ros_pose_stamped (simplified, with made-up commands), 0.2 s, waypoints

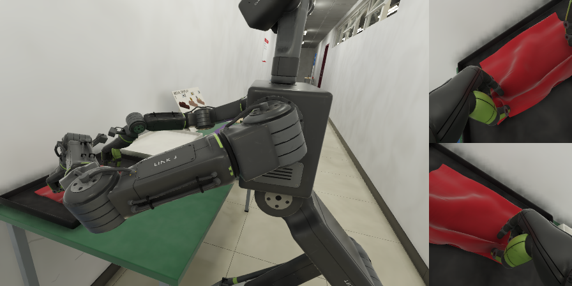R 624 -109 808, -3 16 -99, 99 -13 -5, 10, tips 15 29 124, 16 65 125, 7 44 69, -10 42 60, -22 40 55. L 628 74 808, -8 -14 -99, -99 13 6, 11, tips 15 -29 124, 16 -65 125, 7 -45 67, -10 -41 61, -22 -40 55. Base. Camera 71 618 1235, 18 -93 -33, -98 -21 6
right_pose: {position: {x: 0.6244, y: -0.1094, z: 0.8081}, orientation: {x: -0.750, y: -0.656, z: -0.044, w: 0.071}}
right_gripper: {position: 0.0104}
right_thumb: {thumb_x: 0.0154, thumb_y: 0.0292, thumb_z: 0.1240}
right_index: {index_x: 0.0159, index_y: 0.0654, index_z: 0.1248}
right_middle: {middle_x: 0.0067, middle_y: 0.0439, middle_z: 0.0693}
right_ring: {ring_x: -0.0101, ring_y: 0.0418, ring_z: 0.0598}
right_little: {little_x: -0.0216, little_y: 0.0399, little_z: 0.0547}
left_pose: {position: {x: 0.6276, y: 0.0741, z: 0.8078}, orientation: {x: 0.659, y: -0.748, z: 0.029, w: 0.077}}
left_gripper: {position: 0.0110}
left_thumb: {thumb_x: 0.0152, thumb_y: -0.0290, thumb_z: 0.1240}
left_index: {index_x: 0.0158, index_y: -0.0654, index_z: 0.1250}
left_middle: {middle_x: 0.0066, middle_y: -0.0447, middle_z: 0.0672}
left_ring: {ring_x: -0.0100, ring_y: -0.0408, ring_z: 0.0605}
left_little: {little_x: -0.0217, little_y: -0.0398, little_z: 0.0547}
base: {forward: 0.0000, left: 0.0000, turn_left: 0.000}

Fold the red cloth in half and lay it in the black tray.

right_pose: {position: {x: 0.6210, y: -0.1086, z: 0.8121}, orientation: {x: -0.750, y: -0.656, z: -0.045, w: 0.070}}
right_gripper: {position: 0.0262}
right_thumb: {thumb_x: 0.0150, thumb_y: 0.0180, thumb_z: 0.1241}
right_index: {index_x: 0.0149, index_y: 0.0759, index_z: 0.1251}
right_middle: {middle_x: 0.0058, middle_y: 0.0434, middle_z: 0.0736}
right_ring: {ring_x: -0.0102, ring_y: 0.0414, ring_z: 0.0615}
right_little: {little_x: -0.0211, little_y: 0.0390, little_z: 0.0587}
left_pose: {position: {x: 0.6242, y: 0.0748, z: 0.8119}, orientation: {x: 0.659, y: -0.748, z: 0.029, w: 0.077}}
left_gripper: {position: 0.0283}
left_thumb: {thumb_x: 0.0151, thumb_y: -0.0170, thumb_z: 0.1245}
left_index: {index_x: 0.0149, index_y: -0.0758, index_z: 0.1251}
left_middle: {middle_x: 0.0066, middle_y: -0.0445, middle_z: 0.0695}
left_ring: {ring_x: -0.0099, ring_y: -0.0402, ring_z: 0.0620}
left_little: {little_x: -0.0212, little_y: -0.0389, little_z: 0.0585}
base: {forward: 0.0001, left: 0.0000, turn_left: 0.000}
